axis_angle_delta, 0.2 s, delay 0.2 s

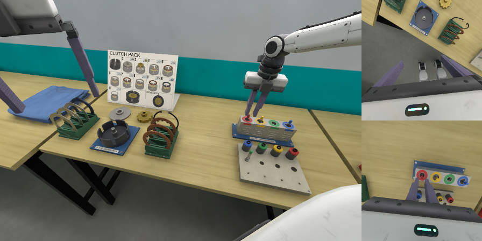R 455 -511 134, 1 0 -100, -62 -78 -1, 21. L 493 87 349, 0 0 -100, 0 -100 0, 128. Base. Camera 146 -36 516, 68 -32 -66, -43 -91 0

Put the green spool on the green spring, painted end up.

right position: -6.6 5.4 0.6; rotation: 0.22 0.96 -0.18 0.1
left position: 0.0 0.0 0.0
base: 0.0 0.0 0.0
